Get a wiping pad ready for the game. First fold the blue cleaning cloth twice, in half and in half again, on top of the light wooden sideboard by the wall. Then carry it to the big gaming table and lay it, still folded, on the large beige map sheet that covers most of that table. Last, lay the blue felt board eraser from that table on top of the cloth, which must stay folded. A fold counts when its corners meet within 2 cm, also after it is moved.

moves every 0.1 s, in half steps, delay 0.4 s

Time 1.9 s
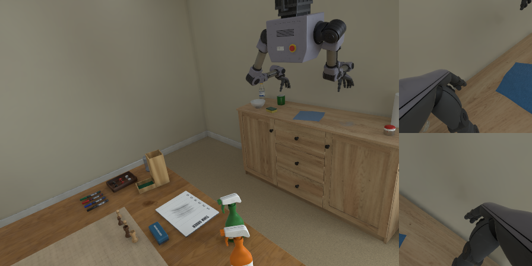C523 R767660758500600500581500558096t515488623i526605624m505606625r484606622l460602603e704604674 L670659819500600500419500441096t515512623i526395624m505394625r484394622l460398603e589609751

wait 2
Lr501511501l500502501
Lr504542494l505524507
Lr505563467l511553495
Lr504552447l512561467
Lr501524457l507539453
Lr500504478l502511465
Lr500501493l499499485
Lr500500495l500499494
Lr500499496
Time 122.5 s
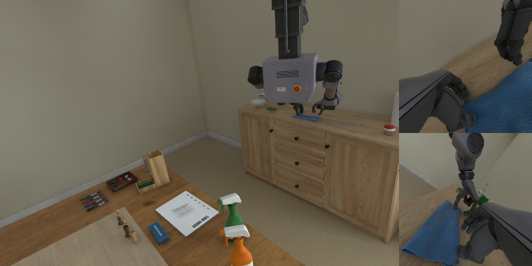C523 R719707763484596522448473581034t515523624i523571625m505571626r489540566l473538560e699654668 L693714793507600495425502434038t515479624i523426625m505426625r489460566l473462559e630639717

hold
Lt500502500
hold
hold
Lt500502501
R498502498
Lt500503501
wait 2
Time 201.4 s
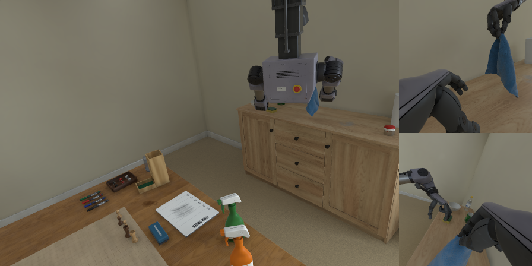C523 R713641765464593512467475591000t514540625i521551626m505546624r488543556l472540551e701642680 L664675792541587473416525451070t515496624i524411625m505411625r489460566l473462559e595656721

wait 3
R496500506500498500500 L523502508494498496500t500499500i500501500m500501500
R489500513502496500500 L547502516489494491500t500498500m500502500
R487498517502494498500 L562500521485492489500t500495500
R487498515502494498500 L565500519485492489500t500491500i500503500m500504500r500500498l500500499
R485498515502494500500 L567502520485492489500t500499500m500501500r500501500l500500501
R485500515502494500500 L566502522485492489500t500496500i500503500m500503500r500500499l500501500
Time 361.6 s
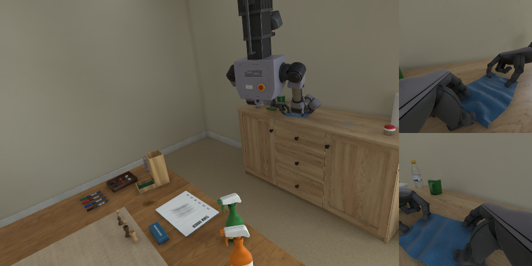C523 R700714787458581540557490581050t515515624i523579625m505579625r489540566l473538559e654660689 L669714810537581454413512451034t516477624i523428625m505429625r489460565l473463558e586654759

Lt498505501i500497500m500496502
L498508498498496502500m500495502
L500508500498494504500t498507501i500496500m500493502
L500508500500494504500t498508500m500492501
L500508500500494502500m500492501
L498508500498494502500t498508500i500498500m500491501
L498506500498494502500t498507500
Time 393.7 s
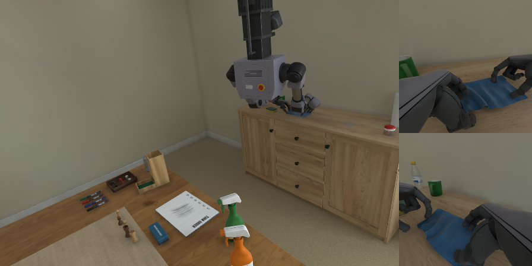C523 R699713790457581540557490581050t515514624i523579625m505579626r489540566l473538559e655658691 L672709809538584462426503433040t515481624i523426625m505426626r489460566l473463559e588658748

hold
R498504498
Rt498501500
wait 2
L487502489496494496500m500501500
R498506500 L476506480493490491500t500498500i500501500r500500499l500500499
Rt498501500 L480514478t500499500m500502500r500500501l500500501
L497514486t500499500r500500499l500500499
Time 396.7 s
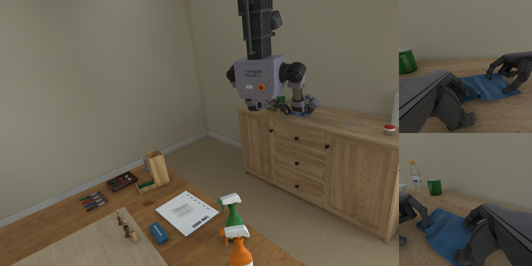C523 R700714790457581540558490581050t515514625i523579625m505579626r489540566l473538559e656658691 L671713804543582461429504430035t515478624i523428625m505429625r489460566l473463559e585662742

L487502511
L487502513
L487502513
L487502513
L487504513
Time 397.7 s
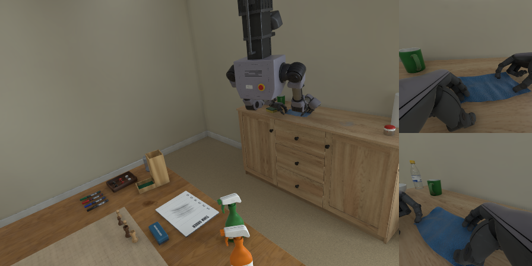C523 R700714790457581540558490581050t515514625i523579625m505579626r489540566l473538559e656658691 L665713811543581461429504430036t515478624i523428625m505428625r489460566l473463559e582661748

Lm500500499
hold
R498502498 L500500500
R500486494 L496488504
R505470488500498498500t497497500i500501500m500501500 L491476507502504500500t500502500i500498500m500498501
R518468473500492496500t500498501 L487474517510514503500t500503500i500496500m500497501
R532474458499488492500t502499500i500502500m500502500 L482480527516524505500t500502500i500498500m500498500
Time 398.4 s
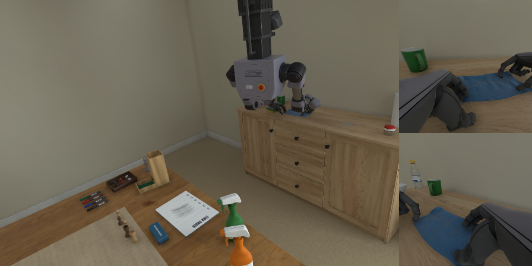C523 R700714790457581540558490581050t515515624i523579625m505579626r489540566l473538559e655658691 L663714813543581460429503430036t515478624i523428625m505427625r489460566l473463559e580661750

R541480447499486490500t503499500i500502500m500502500 L479482532518530505500t500505500i500496500m500496500
R541484445499484492500 L475486534520532506500t500502500i500499500m500499500
R541484443499484492500t501498500i500502500m500502500 L475486534520530506500t500505500i500496500m500496500
R541484445499486492500 L477486532518530505500t500501500i500499500m500499500
R536486449501488492500t500498500i500502500m500502500 L478488528516526505500t500504500i500496500m500496500
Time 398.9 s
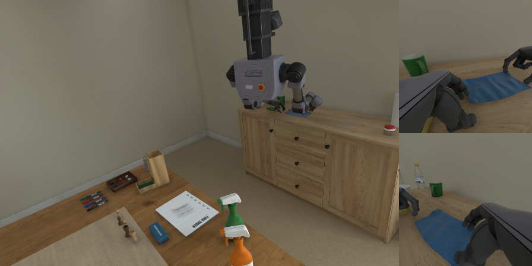C523 R703708784458583538553489584053t513512625i524580625m505580626r489540566l473538559e656660687 L660709816537585462422506437040t515481624i523425625m505425625r489460566l473463559e579660753

R529490460500490494500m500502500 L482490523514522505500t500506500i501494500m500494500
R516494475 L489496513
R507496493500498500500i500501500 L498498506502504502500
hold
L500500500500500500500i500499500
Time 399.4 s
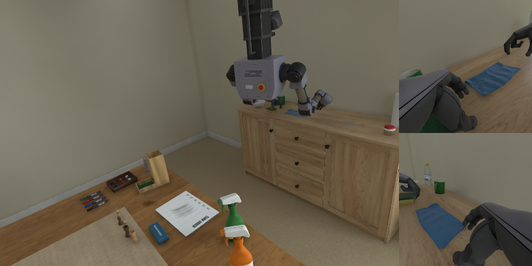C523 R714704770461586532541485590058t515511624i524583625m505583625r489540566l473538559e665662677 L654706825523592468408510462048t515485624i523422625m505422625r489460566l473463559e579653764

hold
hold
R500500502
hold
hold
hold
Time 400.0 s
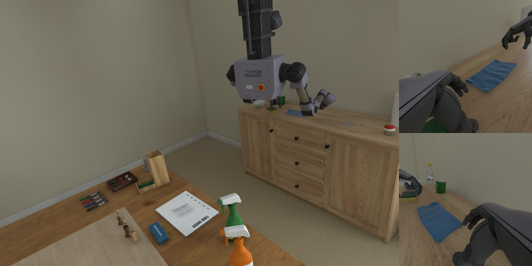C523 R716703766461587531538485591060t515510624i524584625m505584625r489540566l473538559e667662675 L652705827520593471406510468059t515490624i524416625m505416625r489460566l473463559e580651766

B501500496
B505500485
R502500500 B510499470
B514498455
B518497443
B521497435
B523496429
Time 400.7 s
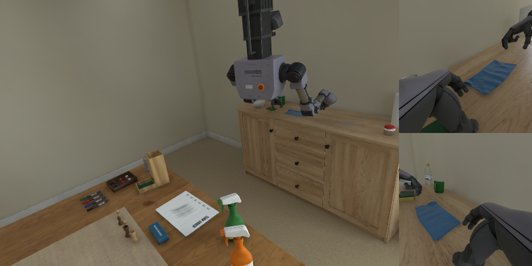C523 R719703764462587532541485590060t515510624i524584625m505584625r489540566l473538559e668662674 L657705826519593470405510471060t515491624i524416625m505416625r489460566l473463559e582651767

B522496429
B521497433
L496502498 B519497440
B515498451
B511498465
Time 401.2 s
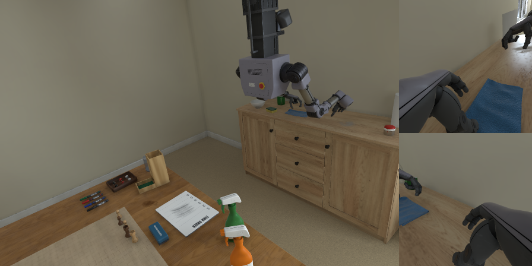C523 R745703738470587540560484578060t515510624i524584625m505584625r489540566l473538559e674662663 L699705813512593466401510493060t515491624i524416625m505416625r489460566l473463559e610651772

B506499480
hold
hold
hold
hold
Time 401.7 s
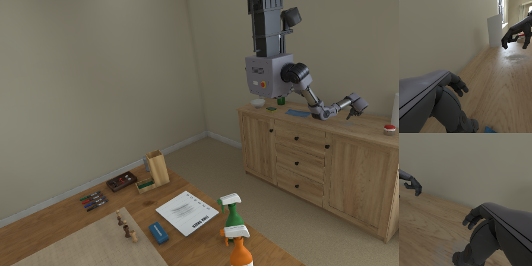C523 R761703712478587545574485566060t515510624i524584625m505584625r489540566l473538559e677662651 L729705794505593465401510512060t515491624i524416625m505416625r489460566l473463559e637651771

hold
R493482485496504498500m500499500 L477492508506510499500t500499500i500501500m500501500
R485464467493508493500t500501500i500499500 L454484516510522497500t500498500i500502500m500502500
R474448452489512491500 L440480521512528497500t500495500
R471438443487516491500t500502500i500498500m500498500 L438478523514528497500t500498500
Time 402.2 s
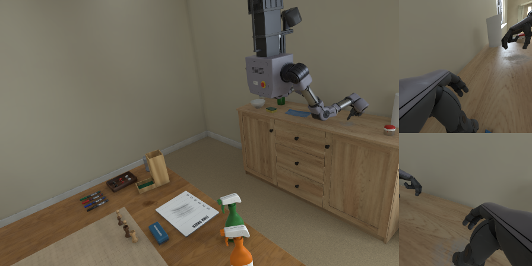C523 R761703712478587545574485565060t515510624i524584625m505584625r489540566l473538559e677662650 L729705794505593465401510512060t515491624i524416625m505416625r489460566l473463559e638652771

R471428437487516489500t500504500r500500499 L438476525516530497500t500497500i500501500m500501500
R471430435487516489500t500509500i500496500m500496499r500500497l500500498 L436478523514530497500t500494500i500504500m500504500r500500498l500500499
R469428435485516489500t500501500i500499500m500499500r500500499l500500501 L436476523514530497500t500501500i500501500m500501500r500501500l500500501
R469428437485518489500t500499500i500499500m500499500r500500501l500500501 L434476523514530497500t500496500i500503500m500502500r500500499l500500499
R471428437485518489500 L436478523514530497500t500501500i500501500r500500501l500500501
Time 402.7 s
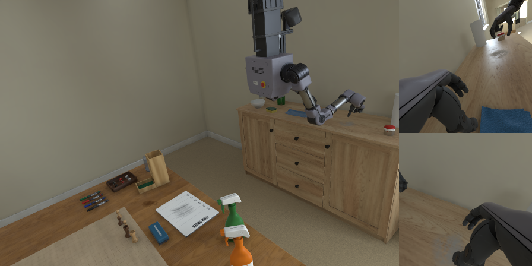C523 R756690701489591539579485559057t515511624i524583625m505583625r489540566l473538559e668667645 L716700799502597475406510533055t515487624i524418625m505418625r489460566l473463559e630655774

R471430437485516489500t500499500i500499500m500499500 L436478523514530499500t500499500i500502500m500502500
R473432440485514489500 L436476525514532499500t500498500l500499500
R476442446487514491500t500501500i500498500m500499500 L438478523514530497500t500493499i500504499m500504499r500500498l500500498
R481456458491510493500t500504500m500498500r500500499 L448482520512524497500t500499500i500501500m500501500r500500501l500500499
R486470473492506495500t500501500m500499500r500500499 L461488513508518499500t500502500r500500501
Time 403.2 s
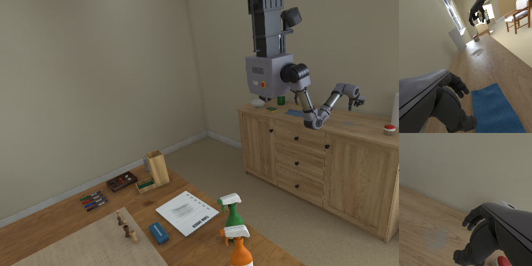C523 R749671683505596527586482547053t515513624i524581625m505581625r489540566l473538560e660670637 L699694806500599489420506559048t515484624i523421625m505420625r489460565l473463559e618658781

R495484486r500501500 L479492506504510500500r500500501l500500501
Rr500500501
hold
hold
hold
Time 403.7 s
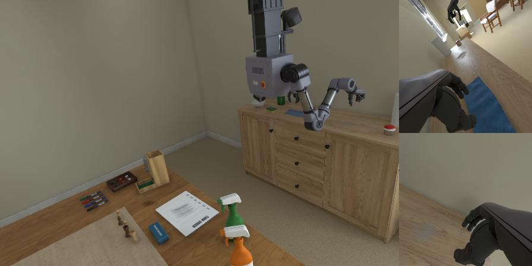C523 R744659671514597517589480541049t515515624i523579625m505579625r489540566l473538560e658670631 L685689811500600500435500576045t515483624i523422625m505423625r489460566l473462559e607657787

hold
R500500500500502500500 L511524489
L520550476500498500500
L525566464500496500500
L525568464500496500500
L520560472
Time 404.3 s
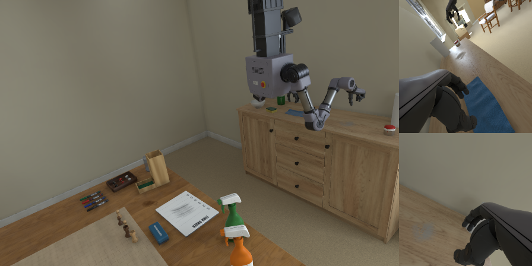C523 R744659671514598517589480541050t515515624i523579625m505579625r489540567l473538560e659670631 L685689811500600500435500576047t515484624i523422625m505423625r489460566l473462559e606657788

L513550483500498500500
L509544491
L504538494
L502522496
L500506500
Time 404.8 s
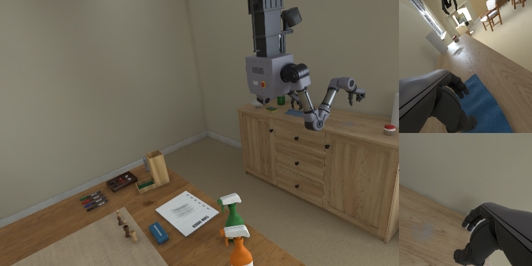C523 R744659671514598517589480540050t515515624i523579625m505579625r489540567l473538560e659670632 L691706803500600500433500575047t515484624i523422625m505423625r489460566l473462559e612661778

hold
hold
hold
hold
hold
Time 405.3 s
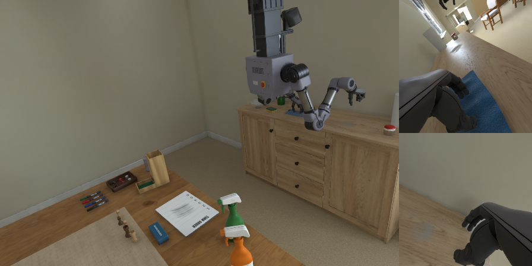C523 R744659671514598517589480540050t515515624i523579625m505579625r489540567l473538560e659670632 L692713802500600500433500574047t515484624i523422625m505423625r489460566l473462559e614662775

L502498500
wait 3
L500504500
L500510500
L500514500
L500512500
L500508500
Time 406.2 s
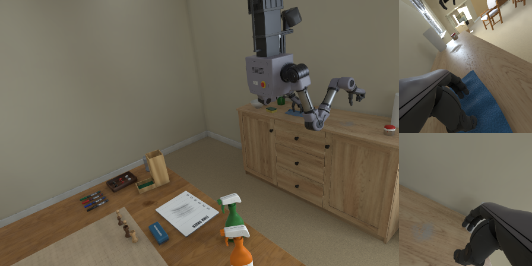C523 R744659671514598517589480540050t515515624i523579625m505579625r489540567l473538560e659670631 L692712802500600500433500574047t515484624i523422625m505423625r489460566l473462559e614662775

L498508500
L498508500
Lt500499500
Li500501500
L498506500t499499500
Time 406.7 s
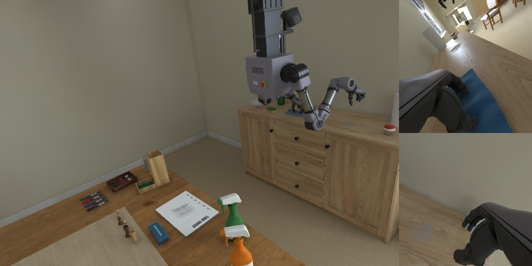C523 R744659671514597517589480540050t515515624i523579625m505579625r489540567l473538560e659670631 L692714802500600500433500574047t516484624i523422625m505423625r489460566l473462559e614662775

Lt499496500i500503500m500503500
Lt499495500i500505500m500505500
hold
Lt500496500i500505500m500504500
L498508498t500496500i500505500m500504500
Lm500504500
L496508498t500496500i500505500m500504500
Lt500496500i500505500m500504500
Lt500495500i500505500m500504500
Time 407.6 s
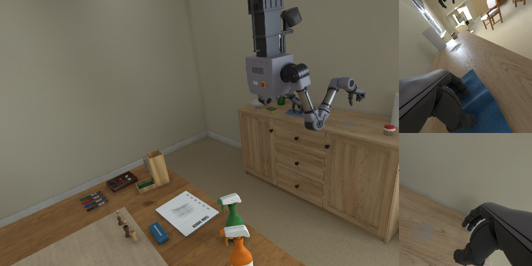C523 R744659671514597517589480540050t515515624i523579625m505579625r489540567l473538560e659670632 L692714802500600500433500574038t515480624i523427625m505428625r489460566l473462559e614662775

Li500505500m500504500
Lt501495500i500505500m500504500
Lt501495500i500505500m500504500
L496506498t501495500i499505500m500504500
Lt500494500i499506500m500504500
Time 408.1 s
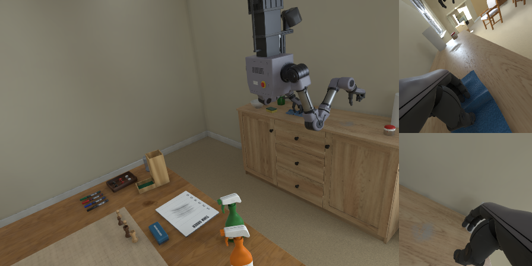C523 R744659671514597517589480540050t515515624i523579625m505579625r489540567l473538560e659670631 L692714802500600500433500574028t514477624i522433625m505434625r489460566l473462559e614662775

L496508498t500494500i499506500m500504500
Lt500494500i499506500m500505500
Lt500494499i499506499m500505500
Lt500494499i499507499m500505500
Lt500494500i499506500m500505500
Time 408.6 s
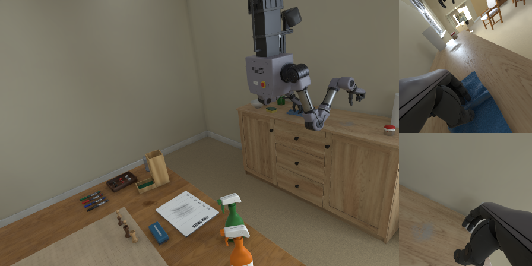C523 R744659671514597517589480540050t515515624i523579625m505579625r489540567l473538560e659670631 L692714802500600500433500574016t515472625i522440626m505440625r489460566l473462559e614662775

Li500505500m500505500
Lt501495500i500505499m500505500
Lt501499500m500506500
Lt501491497i500505498m500504498
Lt502478492i499512495m500509494r500500498l500500498
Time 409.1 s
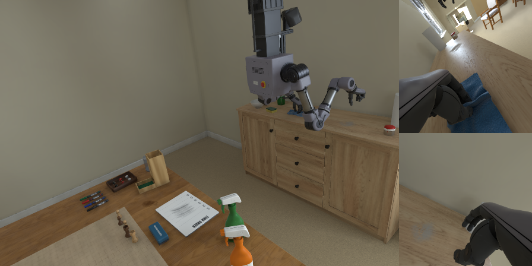C523 R744659671514597517589480540050t515515624i523579625m505579625r489540567l473538560e659670631 L692714802500600500433500574003t514466625i521448626m505447625r489460566l473462559e614662775

L496508500t504466485i499517492m500513491r500500497
Lt505464483i498520491m500515490r500500497l500500497
Lm500515491r500500497
Lr500500497l500500498
Lr500500497l500500498
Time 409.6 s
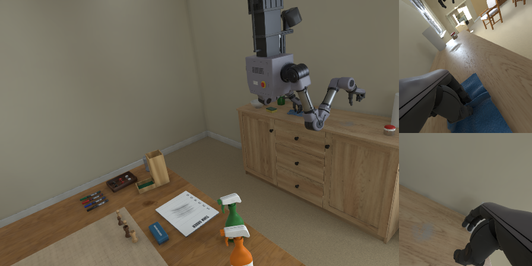C523 R744659671514597517589480540050t515515624i523579625m505579625r489540567l473538560e659670631 L692714802500600500433500574001t514465625i521449626m505450625r489460566l473462559e614662775

Lr500500497l500500498
Lr500499497l500500498
L498494498l500499498
L499482494496500498500r500499498l500499498
L500472494496500496500r500499498l500499498
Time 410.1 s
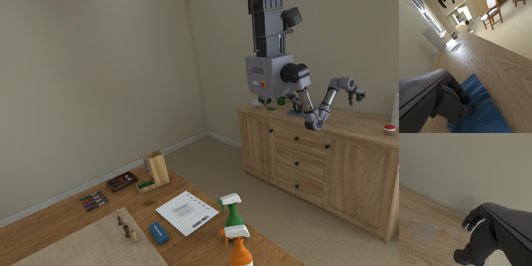C523 R744659671514597517589480540050t515515624i523579625m505579625r489540567l473538560e659670631 L692714802500600500433500574000t514464625i521449626m505450625r489460560l473462555e614662775

L500466494496500496500
L502464494496500496500r500499499l500499499
L502466494494500496500r500499499
L500476496l500499499
Lr500499500
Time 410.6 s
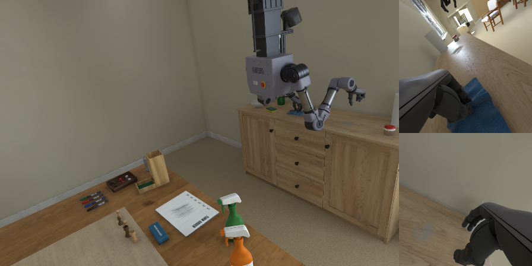C523 R744659671514598517589480540050t515515624i523579625m505579625r489540567l473538560e659670631 L692711801501600498433502574000t514464625i521449626m505451625r488459557l473461552e613662775

hold
hold
hold
hold
L506474497494500496500
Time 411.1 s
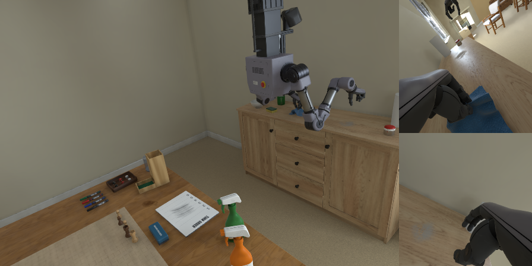C523 R744659671514598517589480540050t515515624i523579625m505579625r489540567l473538560e659670631 L693704800504600495433506574000t514464625i521449626m505451625r488457556l472460551e611662777

L513448489491500491500
L519436486487500489500
L526440478485500489500
L539450467487498487500
L552462454487494487500
L563476445487492489500
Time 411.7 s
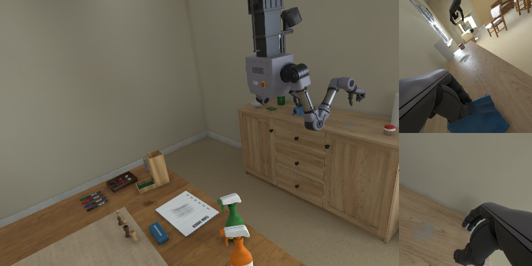C523 R744659671514597517589480540050t515515624i523579625m505579625r489540567l473538560e659670631 L695697799508599491433512574000t514464625i521449626m505451625r488457556l472460551e611661779

R500500500 L565486443489494489500
L567488443489494489500
L567488441489494489500
L567490441491492489500
L563490445491492489500
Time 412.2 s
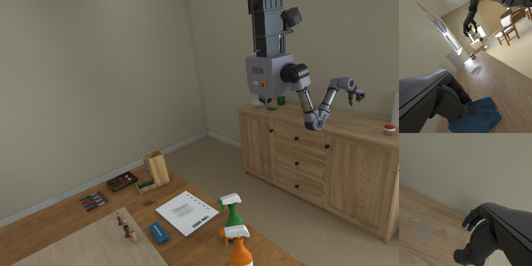C523 R744659671514598517589480540050t515515624i523579625m505579625r489540567l473538560e659670632 L708686787519596480433528569000t514464625i521449626m505451625r488457556l472460551e616661776

L552490454491494489500
L537494469495496494500
L519496484498498496500
hold
hold
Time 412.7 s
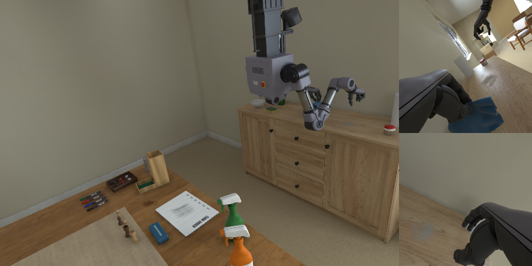C523 R744659671514598517589480540050t515515624i523579625m505579625r489540567l473538560e659670632 L726683772530591472432541561000t514464625i521449626m505451625r488457556l472460551e627661763

hold
hold
hold
hold
hold
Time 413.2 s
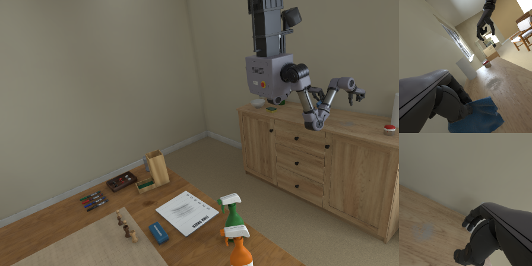C523 R744659671514598517589480540050t515515624i523579625m505579625r489540567l473538560e659670632 L729682768533590471433544560000t514464625i521449626m505451625r488457556l472460551e630661760

hold
hold
hold
hold
hold
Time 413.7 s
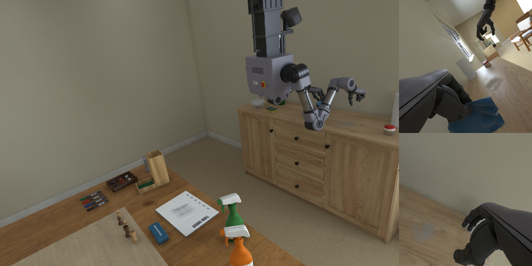C523 R744659671514598517589480540050t515515624i523579625m505579625r489540567l473538560e659670632 L729682768533590471433544560000t514464625i521449626m505451625r488457556l472460551e630661760

hold
hold
hold
hold
hold
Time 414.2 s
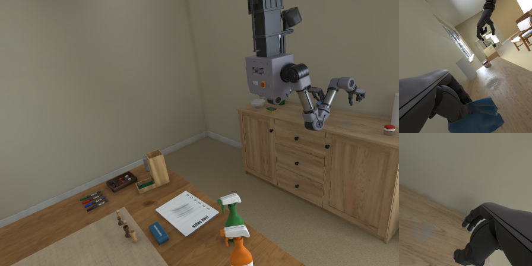C523 R744659671514598517589480540050t515515624i523579625m505579625r489540567l473538560e659670632 L729682768533590471433544560000t514464625i521449626m505451625r488457556l472460551e630661760

hold
hold
L481516516496500498500
L459532535493500493500
L444542548491500489500
L442544549491500489500
